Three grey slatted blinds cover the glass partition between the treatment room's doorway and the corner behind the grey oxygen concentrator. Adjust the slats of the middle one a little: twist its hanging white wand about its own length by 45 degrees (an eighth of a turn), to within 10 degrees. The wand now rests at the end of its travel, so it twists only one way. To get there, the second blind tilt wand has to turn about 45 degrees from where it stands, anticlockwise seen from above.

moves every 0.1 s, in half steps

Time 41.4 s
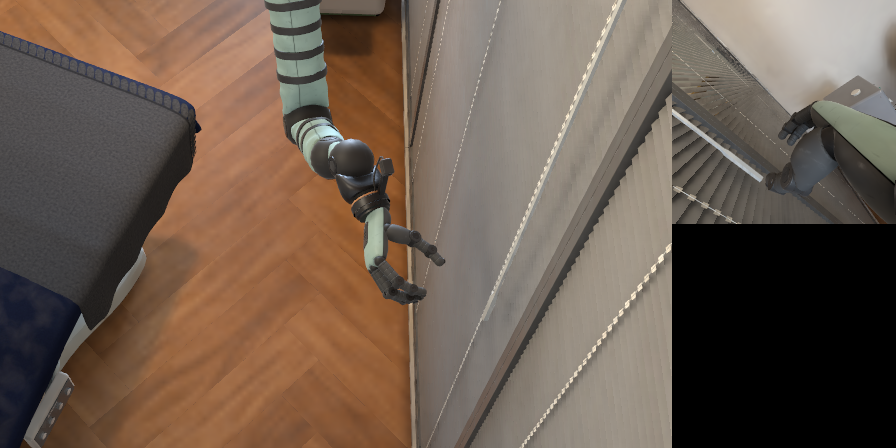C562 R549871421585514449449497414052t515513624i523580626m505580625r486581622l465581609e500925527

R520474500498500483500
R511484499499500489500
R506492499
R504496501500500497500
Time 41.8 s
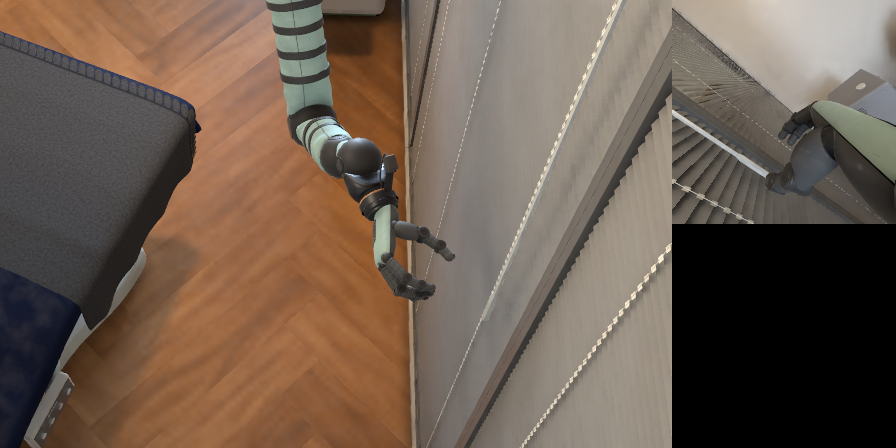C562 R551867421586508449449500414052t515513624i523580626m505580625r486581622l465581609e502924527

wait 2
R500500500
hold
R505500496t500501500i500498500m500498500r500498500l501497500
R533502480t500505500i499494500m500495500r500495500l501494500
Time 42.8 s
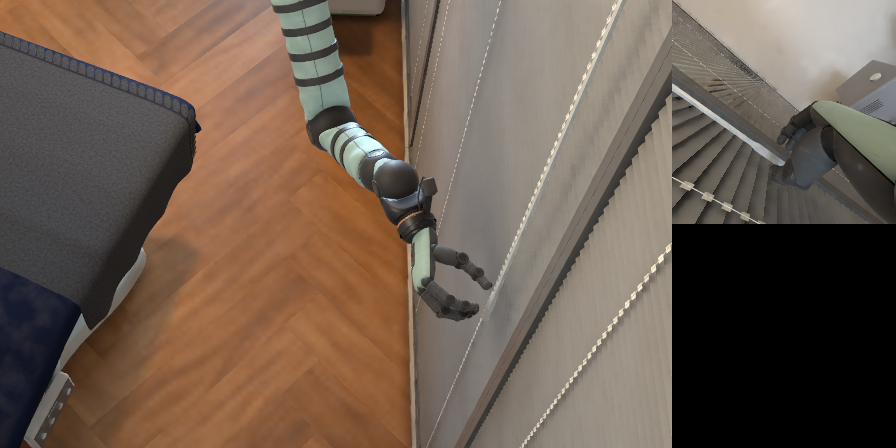C562 R567868411586507450449500414031t515524624i523570626m505569625r487570622l467572609e512918521

R530502481t500499500i500498500m500499500
R516502489t500505499i500495499m500497500
R511500493t500501500i500499500m500499500
R505498496t500502500i500498500
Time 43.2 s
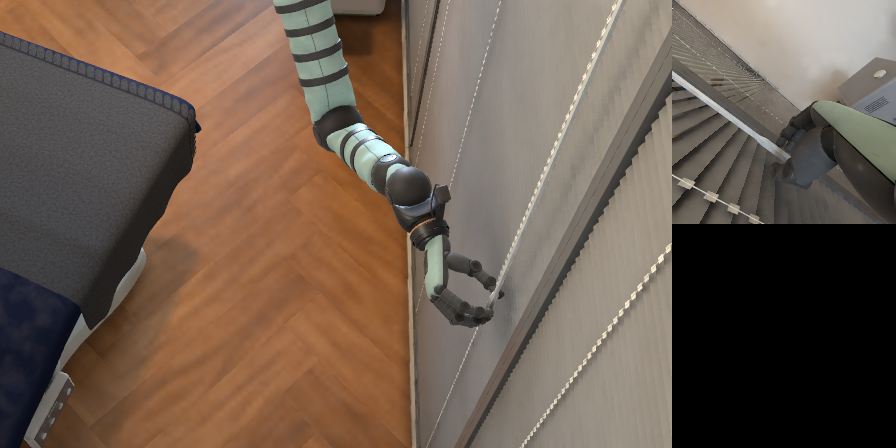C562 R572868408586507449449500414025t515527624i522566626m505567625r487568622l468568609e515916519

R502500497i500501500
hold
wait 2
Rt500503500i500496500m500496500r500496500l501497500
Rt500505500i500495500m500495500r500495500l501496500
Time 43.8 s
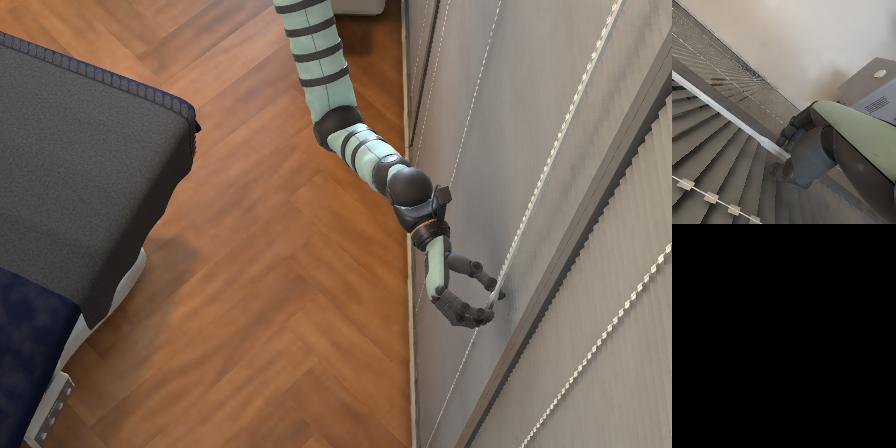C562 R572868407586507449449500414023t515528624i522565625m505566625r487567622l468567609e515916519

Ri500495500m500495500r500495500l501496500
Rt500504500i500495500m500495500r500494500l501496500
Rt500504500i500495500m500495500r500494500l501496500
Rt500504500i499495500m500495500r501494500l501496500
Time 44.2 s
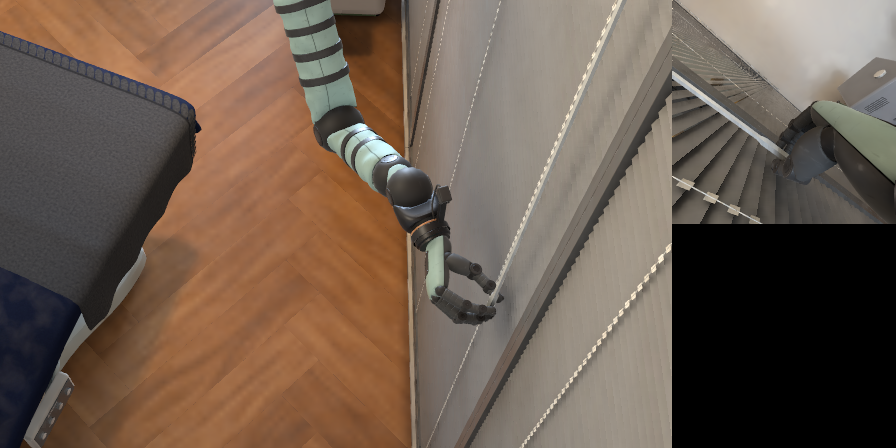C562 R572868407586507449449500414011t515533624i521559626m505559626r488559622l469561609e515916519

Rt500504500i499494500m500495500r500499500l501496500
Rt499500500i499494500m500494500l501496500
Rt500504499i500498499m500498499r500497499l501495500
Rt501512496i500495497m500497498l501494500
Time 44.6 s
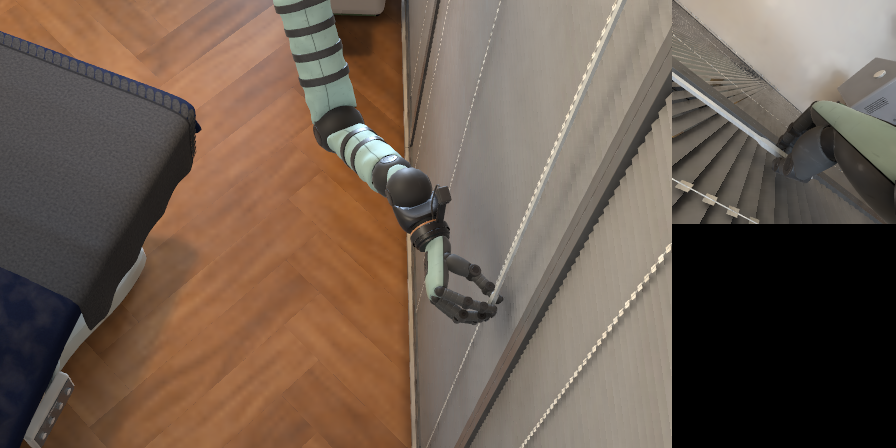C562 R572868407586507449449500414007t515534625i521555626m505556626r488558622l470556609e515916519

Rt502519493i499491496m500496497r500497499
Rt502520493i499490496m500494497r500496498
Ri499489496l500498500
Rm500494497
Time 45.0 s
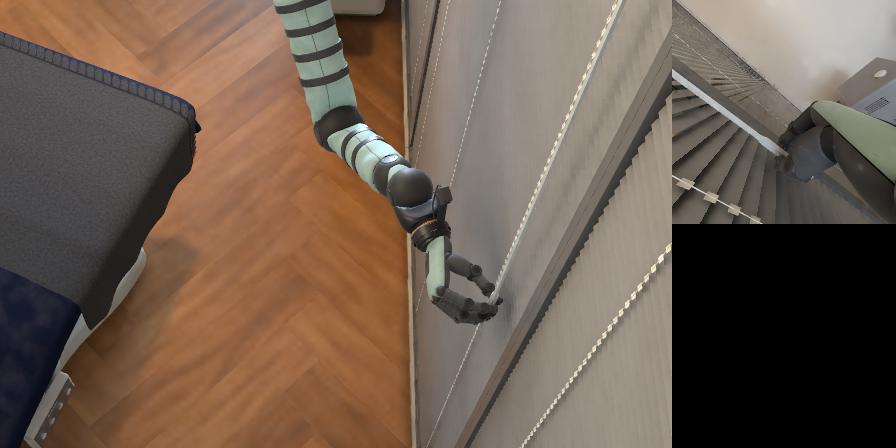C562 R572868407586507449449500414003t515537624i521555625m505556626r488558622l471551609e515916519

hold
hold
R497500500500490500500
R497500498500478500500
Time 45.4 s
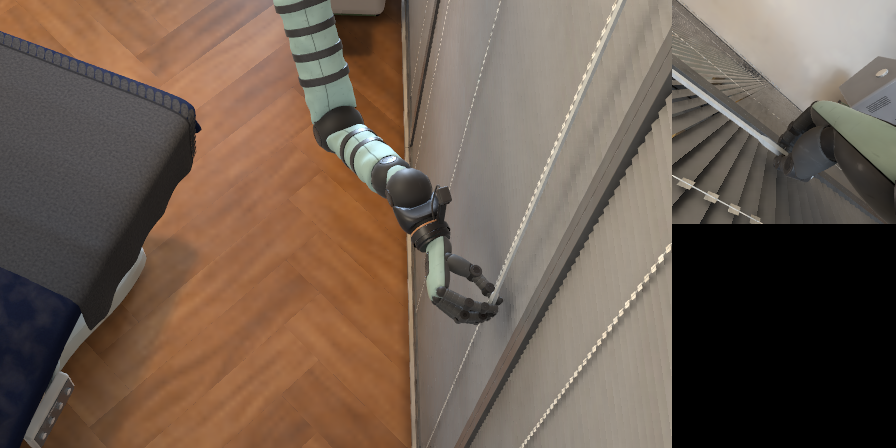C562 R572868407587507452452499412003t515537624i521555625m505556625r488558622l471551609e514915518

R495498496500470500500
R495500496501466498500
R496500495501464498500
R496500495500462500500
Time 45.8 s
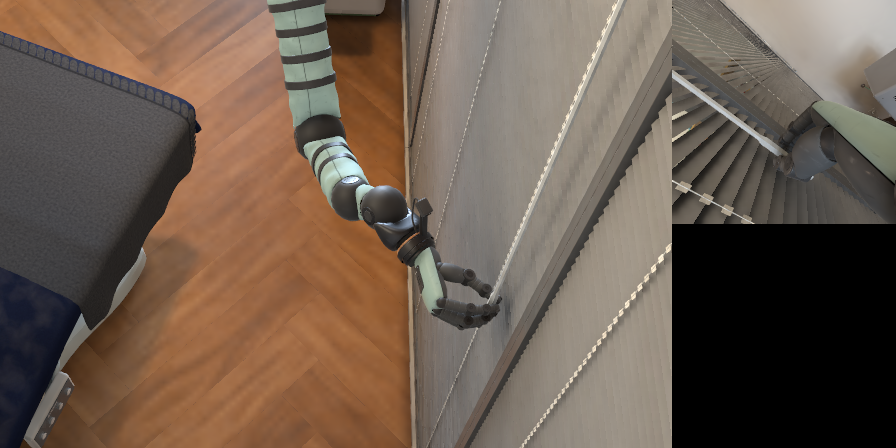C562 R573868407596506474474500403003t515537624i521554625m505555625r488558622l471551609e505911510

R496500495502462501500
R496500495502462501500
R498500496502462501500
R498500496502462501500
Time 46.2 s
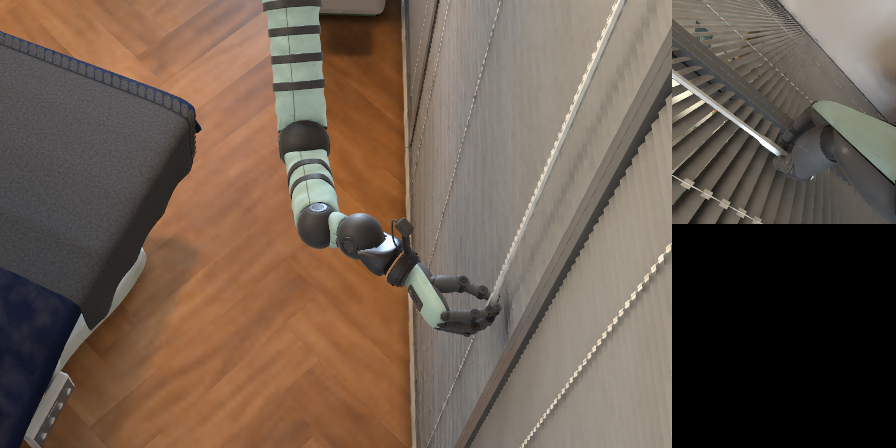C562 R573868407600507502502500400003t515537624i521554625m505555625r488558622l471551609e497900499

R498500496500468500500
R497500498500476500500
R497500498502486501500
R497500500
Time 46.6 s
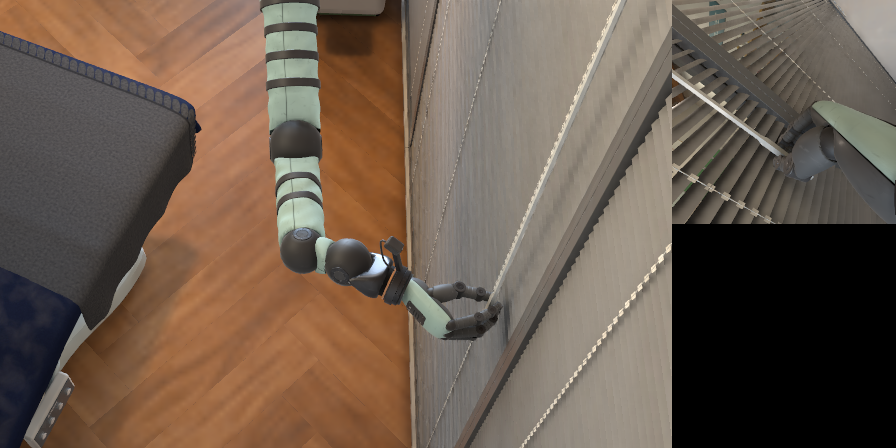C562 R573868407598507520520500402003t515537624i521554625m505555625r488558622l471551609e494889491

hold
hold
R497502500t503513495i499492497m500495498r500497499
Rt501505499i500497499m500498499r500499500
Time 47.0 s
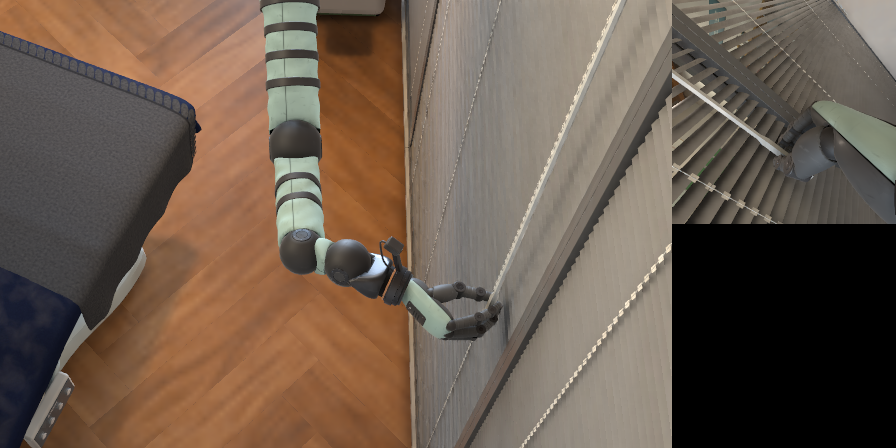C562 R573868407598507521521500402003t515537624i521555625m505556625r488558622l471551609e494888491

Rt499500500i500501500m500501500r500501500
R497502500t500499500l500501500
Rm500501500r500501500l500502500
Rt500499500i500500499
Rt500497499i500502499m500503499r500503500l499504500
Rt500493500i501508500m500507499r499506499l498507500
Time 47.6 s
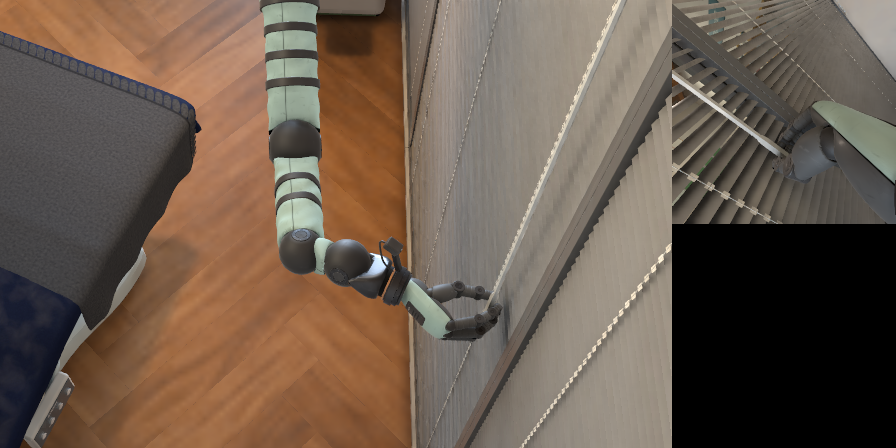C562 R572868407598507521521500402009t515535624i521558625m505559626r488561622l471553609e494889491

Rt500490500i501513500m500509500r499508499l497514500
R498500499t500489500i501512500m500510500r499510500
R487498497t500489500i501510500m500510500r499510500l497514500
R469498494t500489500i501509500m500511500r499510500l498512500
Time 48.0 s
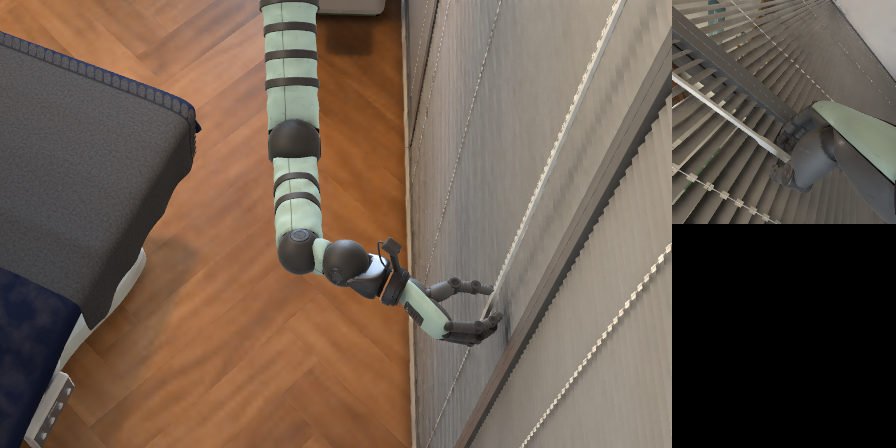C562 R571868407598507520520500402034t515522624i523572625m505571625r487573622l467568609e493888491

R446498498t500492500i501507500m500509500r499508500l498512500
R428500505m500505500r500504500
R416502516i500502500
R412500528
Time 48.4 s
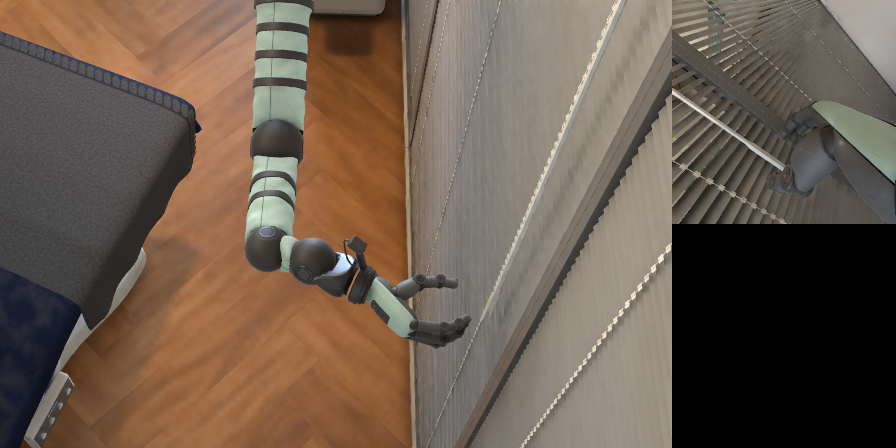C562 R556868408598507520520500402050t515514624i523579625m505579625r486580622l465580609e485890492

R419500533
R434500530
R464500517
R489500507
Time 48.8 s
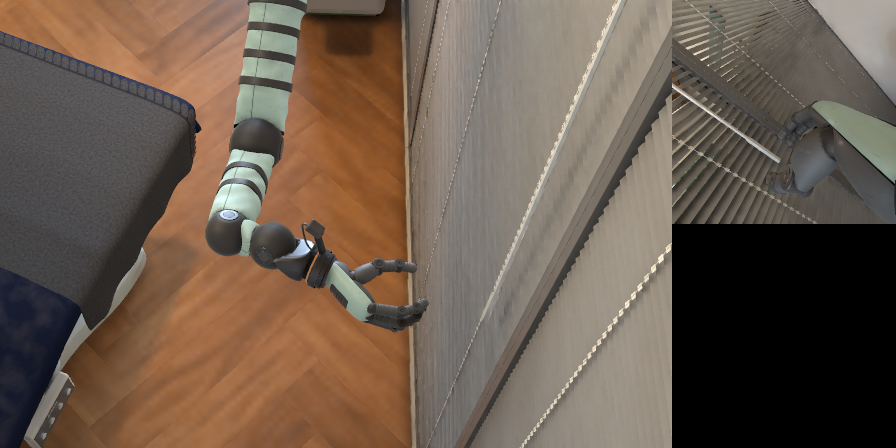C562 R542868414598507520520500402050t515514624i523579625m505579625r486580622l465580609e477894495

hold
hold
R500500500
hold
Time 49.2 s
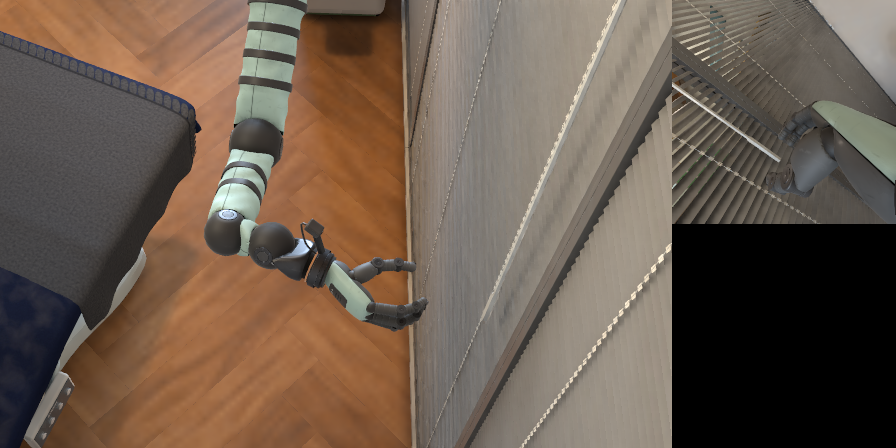C562 R542868415598507520520500402050t515514624i523579625m505579625r486580622l465580609e477894495

hold
hold
hold
hold
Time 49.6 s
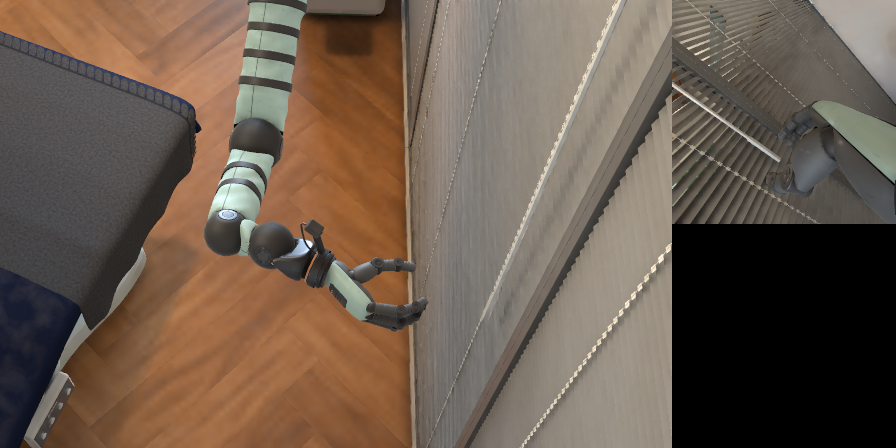C562 R542868415598507520520500402050t515514624i523579625m505579625r486580622l465580609e477894495

done
